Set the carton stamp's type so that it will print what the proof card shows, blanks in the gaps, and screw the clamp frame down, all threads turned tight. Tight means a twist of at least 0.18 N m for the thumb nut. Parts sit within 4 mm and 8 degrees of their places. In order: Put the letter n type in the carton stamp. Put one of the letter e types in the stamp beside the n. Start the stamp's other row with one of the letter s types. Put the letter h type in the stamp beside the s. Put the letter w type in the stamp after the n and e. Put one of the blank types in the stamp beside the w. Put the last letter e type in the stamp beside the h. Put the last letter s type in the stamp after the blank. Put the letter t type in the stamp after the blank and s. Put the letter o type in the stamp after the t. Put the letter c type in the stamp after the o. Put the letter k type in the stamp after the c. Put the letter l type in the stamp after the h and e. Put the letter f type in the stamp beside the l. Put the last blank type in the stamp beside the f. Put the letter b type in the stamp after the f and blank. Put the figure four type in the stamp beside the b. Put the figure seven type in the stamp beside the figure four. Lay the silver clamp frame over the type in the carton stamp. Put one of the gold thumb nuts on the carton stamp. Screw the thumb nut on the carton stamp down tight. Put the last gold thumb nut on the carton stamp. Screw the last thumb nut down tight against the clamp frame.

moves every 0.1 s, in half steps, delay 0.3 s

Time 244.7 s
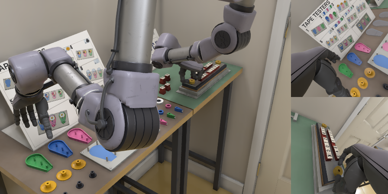C531 R547666557508600505594491531015t514524609i522564609m505544563r488543556l472540551e563591488 L427636438513598486553481417096t515512623i526395624m505394625r484394622l460398603e491584369

R503500503499390503500t501503500m500500506r500499505l501498505
R501500502496392502500i500502501m500500506r500499505l500498505
R499498503494400500500m500500506r500499506l500499504
R499496503494408500500l500500503
R500498504493414499500m500500503r500499504
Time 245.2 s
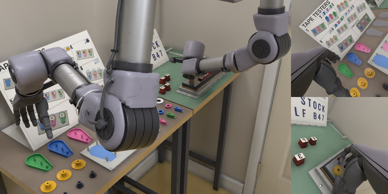C531 R547666558501600508521492597019t515522608i523569609m505544568r488541560l473538555e586591470 L427636438513598486553481417096t515512623i526395624m505394625r484394622l460398603e491584369

R499500503492416497500
R497498503492418497500
R496498502493416494500
R494498500494410492500
R494498500496402491500
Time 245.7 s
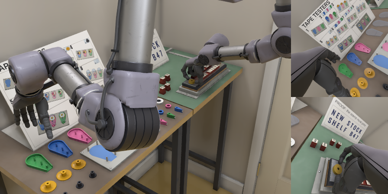C531 R547666558500600501441500580019t515523608i523569610m505544574r489540566l473538559e603588475 L427636438513598486553481417096t515512623i526395624m505394625r484394622l460398603e491584369

R494498500497394493500
R495498498497392493500
R495498498500390494500
R497498497498390496500
R496498495497390499500
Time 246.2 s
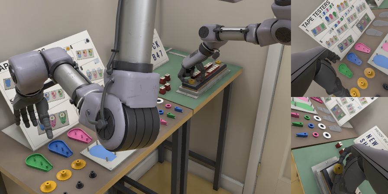C531 R546666558509600503400509503019t515523608i523569610m505544574r489540566l473538559e609586495 L427636438513598486553481417096t515512623i526395624m505394625r484394622l460398603e491584369

R496500495497390499500
R498500496496390500500
R498498496493392499500
R500498496490388498500
R498498494490410498500
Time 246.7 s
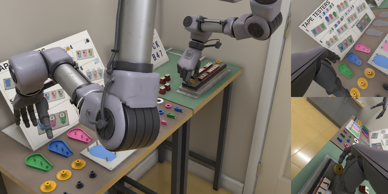C531 R545666558504599511447511416019t515523608i523570610m505544574r489540566l473538559e593587509 L427636438513598486553481417096t515512623i526395624m505394625r484394622l460398603e491584369

R498498496495454498500
hold
hold
hold
R497502499t501503500i500497500
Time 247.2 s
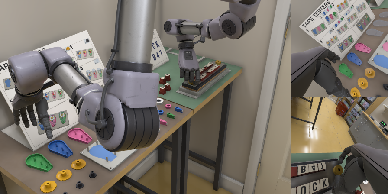C531 R545666557497600506517506402019t515523608i523569610m505544574r489540566l473538559e573588513 L427636438513598486553481417096t515512623i526395624m505394625r484394622l460398603e491584369

R500504500t500505500i499495500
Ri499495500
Ri500495500
Rt500497500i499495500
Rt500498499i500498499
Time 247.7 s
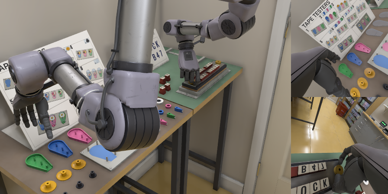C531 R545666557498600506517506402014t515526609i523566610m505544574r489540566l473538559e573587513 L427636438513598486553481417096t515512623i526395624m505394625r484394622l460398603e491584369

Rt501502499i500497498m500500498r500500498l500500499
R498500501500508500500m500500497r500500497l500500497
R499500503504546500500i500497499m500500497r500500497
R500500504509586501500m500500497r500500497l500500498
R502500504507604501500i500496499m500500497l500501498
R502500504504610500500t500502499m500500497r500501498
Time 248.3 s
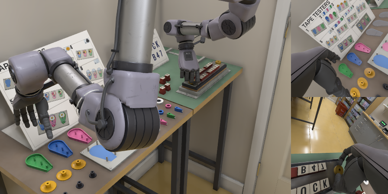C531 R545667557498600506514506401012t516527608i522563610m505544572r489540564l473538558e573588513 L427636438513598486553481417096t515512623i526395624m505394625r484394622l460398603e491584369

R500500506503612501500t500503499i499495498m500500497r500501498l500501498
R501502508501610502500i499494497m500500497r500501497l500501498
R503502507500610504500t501504499m500500497l500501498
R506500508500612506500i500493497r500501498l500501498
R508500508500608506500t500504499m500501498r500501498
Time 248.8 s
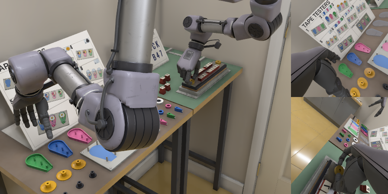C531 R545666557507599509429512431011t515527608i522563610m505544567r489541560l473539554e595587508 L427636438513598486553481417096t515512623i526395624m505394625r484394622l460398603e491584369

R508500508501608508500
R509500507503604512500r500501498l500500499
R509500505506598510500
R510500504508592508500
R508502503507584506500
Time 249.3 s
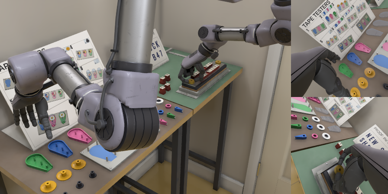C531 R545667557507600499404507526011t516528607i522564610m505545564r488542557l472540552e609586493 L427636438513598486553481417096t515512623i526395624m505394625r484394622l460398603e491584369

R507502501509584505500
R506502498510584504500t499503500i499495498
R503504497510584502500t500502500m500500501r500500502l500500501
R503506497509588501500
R500506496509600501500m500499502r500499502l500499502
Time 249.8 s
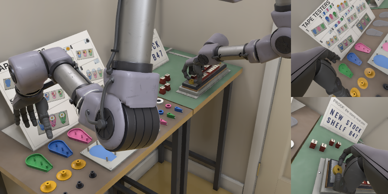C531 R547666558498600501456498590011t516527608i522562609m505545563r488543555l472540551e602589474 L427636438513598486553481417096t515512623i526395624m505394625r484394622l460398603e491584369

R500504496508608499500
R499504498505608496500
R497504499501608497500t501504499
R497504499499610498500t502505498i500495498m500501499r500500499l500501499
R497504499497610499500
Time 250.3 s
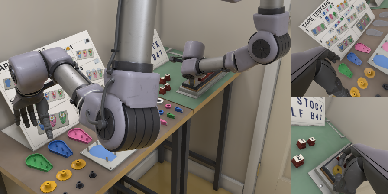C531 R547666557502600510544491589011t515527608i522561609m505544565r488542558l473539553e583591471 L427636438513598486553481417096t515512623i526395624m505394625r484394622l460398603e491584369

R498504501496610502500
R498504501496610506500m500500498r500501499l500500499
R499504503497610508500
R499502503499588507500
R502502504499546503500
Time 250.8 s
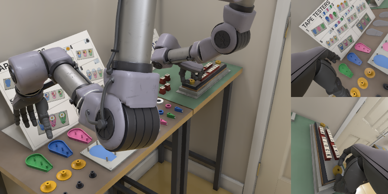C531 R547666556508600503599492508011t514527608i522562608m505545565r488542557l472540552e561591491 L427636438513598486553481417096t515512623i526395624m505394625r484394622l460398603e491584369

R502502504
hold
hold
Rt502503499i500497500
R503500503500492500500t500501500i500499500
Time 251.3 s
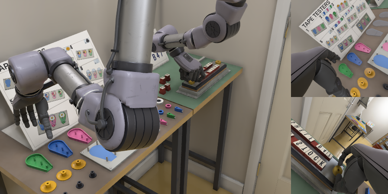C531 R546666556504600499586496449011t514527608i522562608m505545563r488543556l472540551e559588505 L427636438513598486553481417096t515512623i526395624m505394625r484394622l460398603e491584369

R503500503498454496500t500499500i500501500
R505500502499414492500
R506500498501396491500t500498500i500502500
R506502498503392492500t500498500i500502500
R504502498504390494500t500495500i501504500
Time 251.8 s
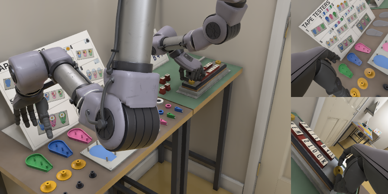C531 R546666557505600499596495471012t513526608i522562608m505545563r488543556l472540551e558588502 L427636439513598486553481417096t515512623i526395624m505394625r484394622l460398603e491584369

R503500501503390497500
R503500501502392499500i500503500m500500501r500500501l500500501
R503500503501390502500t501501500i500502501m500499505r500498505l500499504
R503500503499388503500t501502500i500502501m500500506r500497506l501498505
R502498504496392502500t501502500i500502501m500500506r500498506l500498505
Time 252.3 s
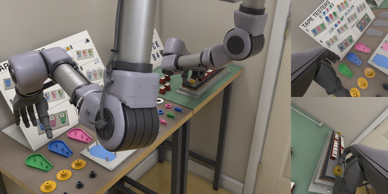C531 R547666557507599507574490566020t514521608i523566608m505545563r488543556l472540551e570592479 L427636438513598486553481417096t515512623i526395624m505394625r484394622l460398603e491584369

R500496504494400500500m500500506r500499505l500499504
R500498504494412500500t501501500m500499505
R499498503494416500500
R499498503494418496500l500500501
R497500503493418494500
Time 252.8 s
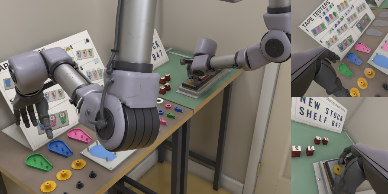C531 R547666558499600505486495599019t515523608i523569610m505544572r489540565l473537558e594590470 L427636438513598486553481417096t515512623i526395624m505394625r484394622l460398603e491584369

R494500502493414494500
R494498502495408493500
R496498500494402492500
R494498500496394491500
R494498500499390492500
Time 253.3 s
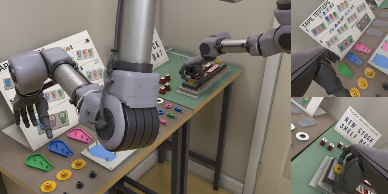C531 R546666558503600500420503560018t516523608i523569610m505543574r489540566l473537559e607588481 L427636438513598486553481417096t515512623i526395624m505394625r484394622l460398603e491584369

R495498498500388494500
R497498497498392496500
R498498496499392498500
R498498496497390499500
R498500496496392500500
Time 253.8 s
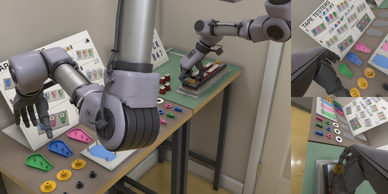C531 R546666558509599507407511464018t516523608i523569610m505543574r489540566l473537559e605586502 L427636438513598486553481417096t515512623i526395624m505394625r484394622l460398603e491584369

R498500496493392499500
R500498496492388497500
R498498496492410497500
R499498498495454498500
hold
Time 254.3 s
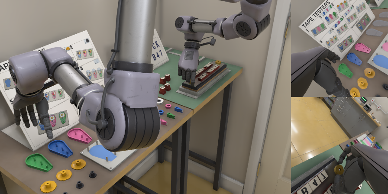C531 R545666557500600509483509402018t516523608i523569610m505543574r489540566l473537559e584588512 L427636439513598486553481417096t515512623i526395624m505394625r484394622l460398603e491584369

R502500499499498498500
R497500499
hold
Rt500503500i500497500
R500502500t500505500i500495500
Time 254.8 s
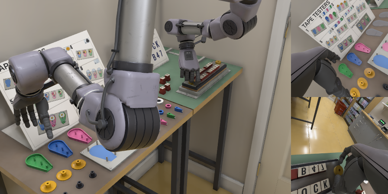C531 R545666557498600506514506401018t516523608i523569610m505543574r489540566l473537559e574588513 L427636438513598486553481417096t515512623i526395624m505394625r484394622l460398603e491584369

R500504500i500495500
Ri500495500
Rt500497500i500495500
Rt500498499i500499499
Rt501502499i500497498m500500498r500501498l500500498
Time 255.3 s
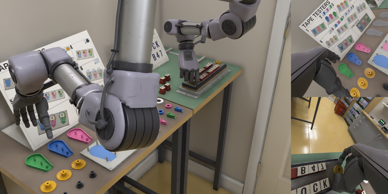C531 R545666557498600506514506401012t516527608i522564610m505543574r489540566l473537559e573588513 L427636438513598486553481417096t515512623i526395624m505394625r484394622l460398603e491584369

Ri500497498m500500497r500500497
R499500503502520499500t500501500i500498499m500500497r500500497l500500497
R499500503504564500500t500502500i500496499m500500497r500500497
R500500504507596501500m500500497r500500497l500500498
R502500504507606501500t501504499m500500497l500500498
R502500506504608500500i499495498m500500497r500501498l500500498
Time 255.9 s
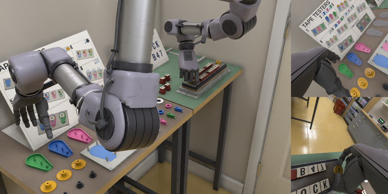C531 R545667557499600507508507401011t516527608i522563609m505543571r489540563l473537557e575588513 L427636438513598486553481417096t515512623i526395624m505394625r484394622l460398603e491584369

R502500506501608502500t501505499i499494498m500500497r500501498l500501498
R502502506499608503500i499493497m500500497r500501498l500501498
R505502507500610504500t501504499r500501498l500501498
R507502506500610506500m500501498r500501498
R509502505499610509500l500501499
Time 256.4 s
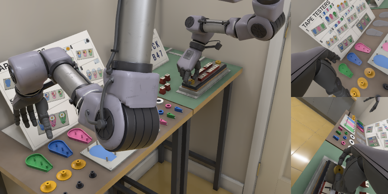C531 R545666557508599508422512438011t515528608i522563610m505544566r488541559l473538554e597587507 L427636438513598486553481417096t515512623i526395624m505394625r484394622l460398603e491584369

R508502503502604510500r500501499l500501499
R508500503505600511500
R507500501506596510500
R507502501508590508500
R506502500509582505500
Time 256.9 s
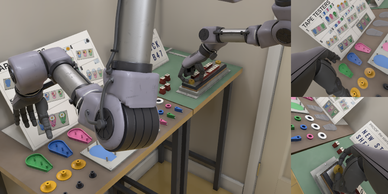C531 R546666558506600498407506535011t516528607i522563610m505544563r488542556l472539552e609587491 L427636438513598486553481417096t515512623i526395624m505394625r484394622l460398603e491584369

R506502498509580505500
R504504494510582502500
R502506495510584502500
R500506496509592501500
R500506496508602499500
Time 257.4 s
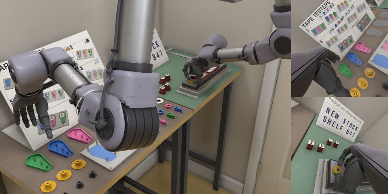C531 R547666558498600502463497593011t516527608i522562609m505545563r488543556l472540551e601589473 L427636438513598486553481417096t515512623i526395624m505394625r484394622l460398603e491584369

R498504496506610498500
R497504497503610497500
R497504499501610497500
R497504499499612498500
R498504501496608502500
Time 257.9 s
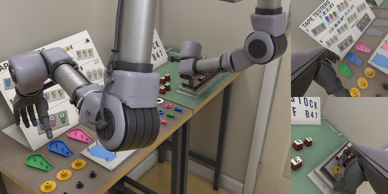C531 R547666557503600509551491586011t514527608i522561609m505545563r488543556l472540551e581592471 L427636438513598486553481417096t515512623i526395624m505394625r484394622l460398603e491584369

R498504501495608504500
R498502501496610506500
R499502503499608507500
R499502503498572505500
R502502504498526501500
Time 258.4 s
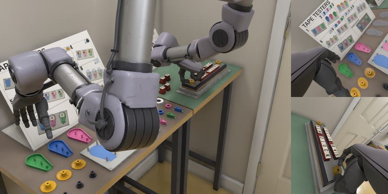C531 R546666556507600502600493500011t513527608i522561608m505545563r488543556l472540551e561590493 L427636438513598486553481417096t515512623i526395624m505394625r484394622l460398603e491584369

R503502501498506501500
Rt504506498i500496498l500501500
hold
hold
R503502503t503505499i500496499
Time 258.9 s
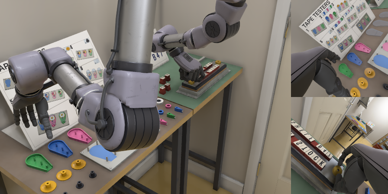C531 R546666556503600499586497449011t514527608i522561609m505545563r488543556l472540551e559588505 L427636438513598486553481417096t515512623i526395624m505394625r484394622l460398603e491584369

R503500503499492498500t501502500i500498500
R505500502500456496500t500499500i500499500
R507500501499416492500i500501500
R506502498500400489500t500499500
R503502497502394490500t499499500i500502500
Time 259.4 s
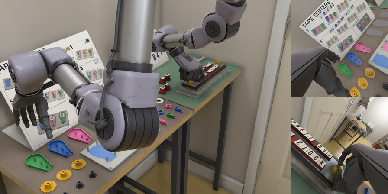C531 R545666556503600499587496451011t514527608i522561609m505545563r488543556l472540551e559588505 L427636438513598486553481417096t515512623i526395624m505394625r484394622l460398603e491584369

R504502498502394495500t499497500i500503500
R504500500503392497500t499495500i500504499
R503500501502392499500t500496500i500503500
R501500502501394502500t501500500i500504500m500499505r500498504l500498503
R502498504499392503500i500503501m500500506r500499505l501497505
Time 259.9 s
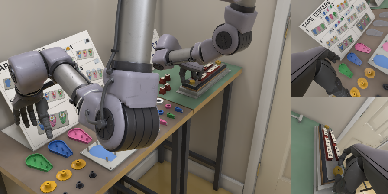C531 R547666557509600505592490537014t514525608i522564609m505545563r488543556l472540551e565592484 L427636438513598486553481417096t515512623i526395624m505394625r484394622l460398603e491584369

R502498504496396502500t501502500m500500506r500499505l501498506
R500500504496402502500m500500506r500499505l500499505
R499498503494406500500r500499505
R499498503493408499500m500500503
R500498504494414496500
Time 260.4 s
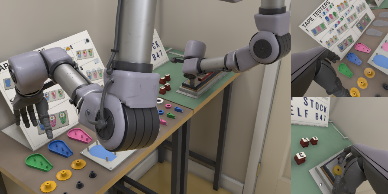C531 R547666557501600508518492598019t515523608i523569609m505544569r488541561l473538556e589591470 L427636438513598486553481417096t515512623i526395624m505394625r484394622l460398603e491584369

R497500503494416496500
R496500502493414494500
R494498502494408492500
R494498500494404492500
R494498500496400491500
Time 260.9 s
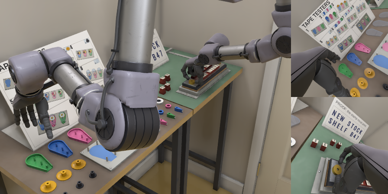C531 R547666558500600501440499580018t515523608i523569609m505544574r489540566l473537559e605588477 L427636438513598486553481417096t515512623i526395624m505394625r484394622l460398603e491584369

R496496500498430494500
R498496501498470501500
hold
hold
R500502500496498521500t501501500i500499500
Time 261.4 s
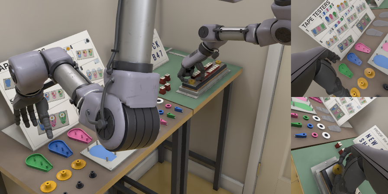C531 R546666558508600502401508511018t515523608i523569609m505544574r489540566l473537559e609586496 L427636439513598486553481417096t515512623i526395624m505394625r484394622l460398603e491584369

R501504497494498537500t501504500i500496500
R504502500496500528500t500505500i499495500
Ri500495500
Ri500495500
Rt500497500i499495500
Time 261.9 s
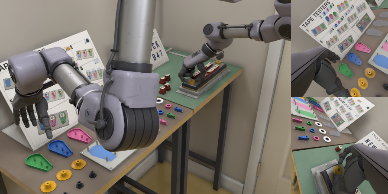C531 R545666558494600499400494507016t516525608i523567609m505544574r489540566l473537559e613584499 L427636438513598486553481417096t515512623i526395624m505394625r484394622l460398603e491584369

Rt501498500i500499500
Rt501503499i500497498m500500499r500500499
Rt501505499i500496498m500500498r500500498l500500499
Rl500501498
Rt500504499m500500498r500500498
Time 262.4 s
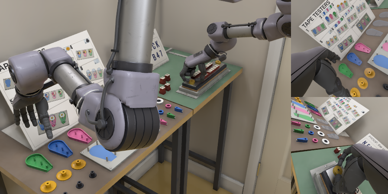C531 R545666558489599498401489507012t516526608i522562610m505544574r489540566l473537559e615583501 L427636438513598486553481417096t515512623i526395624m505394625r484394622l460398603e491584369

hold
R503502501500512500500
R503502501500530500500i499495498
R502502499502540499500
R502502499502544499500
R502502499500538500500
R503502501500526500500t501505498i499494497m500500499r500500499l500500499
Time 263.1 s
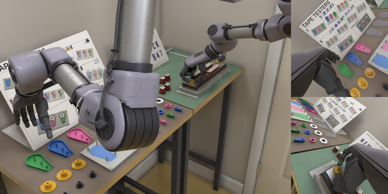C531 R545666558489599499402489518011t515527608i522562610m505544571r489541563l473538557e615583498 L427636438513598486553481417096t515512623i526395624m505394625r484394622l460398603e491584369

R503502501500518500500
R502502499502516499500t501506498i499492497m500500499
R502502499502516499500
R502502499500516500500t501508497i499491496m500500499r500500499l500500499
R503502501500516500500
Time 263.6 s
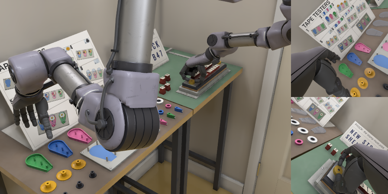C531 R545666558489599502412489546011t515527608i522562609m505544570r489541562l473538556e614585488 L427636438513598486553481417096t515512623i526395624m505394625r484394622l460398603e491584369

R503502501500514500500t502509497i499490495m500500499
R503502501500514500500
R502502499502514499500t503511496i499489494m500500499r500501499l500500499
R502502499502516499500
R502502499500516500500t503512495i499488493m500500498
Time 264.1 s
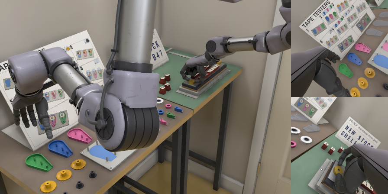C531 R546666558490599504419489558011t514527608i522562610m505544569r489540561l473538555e612585483 L427636438513598486553481417096t515512623i526395624m505394625r484394622l460398603e491584369

R503502501500522500500
R504502500500534500500t503513495i499486493r500500499l500501499
R504502498500542500500
R504502498499544498500t503515494i499485492m500500499r500500499
R502502499500546500500
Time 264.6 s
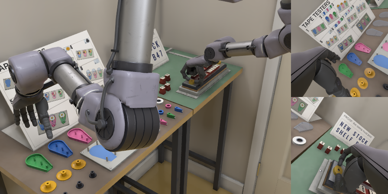C531 R546666558491599506430489570011t515527608i522562610m505544567r488541560l473538554e609587478 L427636438513598486553481417096t515512623i526395624m505394625r484394622l460398603e491584369

R502502499502546499500t504516493i499484491r500500499l500500499
R504502498502546499500
R504502498500546500500t505517492i499483490m500500499r500501499
R504502498500538500500
R504502498500528500500t507519491i499482489
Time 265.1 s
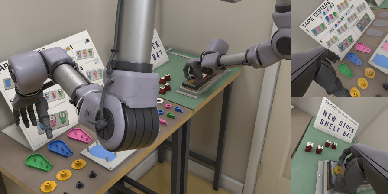C531 R546666558494599509464489593011t514527608i522562610m505544566r488541559l472539553e602588471 L427636438513598486553481417096t515512623i526395624m505394625r484394622l460398603e491584369

R502500499500498500500
Rt509520490i499481488m500501499r500500499l500501499
hold
Rt508521489i499480487
hold
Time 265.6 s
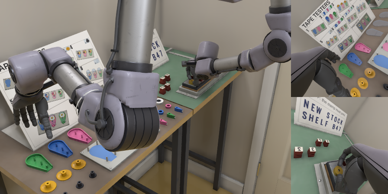C531 R546666558496599511487489599010t512528608i522561610m505544565r488542558l472539553e597589469 L427636439513598486553481417096t515512623i526395624m505394625r484394622l460398603e491584369

R502500499500502500500t508522489i498479486m500500499r500501499l500500499
R502502499500514500500
R504502498500532500500
R506502498500542500500
R506504498500540500500
R504504498500528500500t510522488m500500499
